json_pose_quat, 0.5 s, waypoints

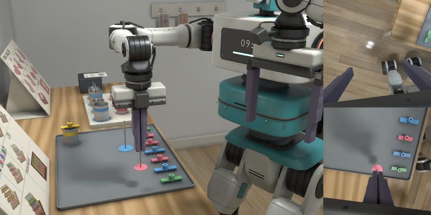R 486 -72 929, 1 0 -100, -91 41 0, 2. L 362 247 1056, 0 0 -100, 0 -100 0, 128. Base. Camera 991 607 1351, -61 -71 -35, -76 65 -1
{"right": {"position": [0.486, -0.072, 0.929], "rotation": [0.002, -0.542, 0.840, -0.001], "gripper": 0.002}, "left": {"position": [0.362, 0.247, 1.056], "rotation": [0.000, -1.000, 0.000, 0.000], "gripper": 0.128}, "base": [0.000, 0.000, 0.000]}

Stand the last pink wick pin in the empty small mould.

{"right": {"position": [0.450, -0.138, 0.990], "rotation": [0.001, -0.542, 0.840, -0.001], "gripper": 0.000}}
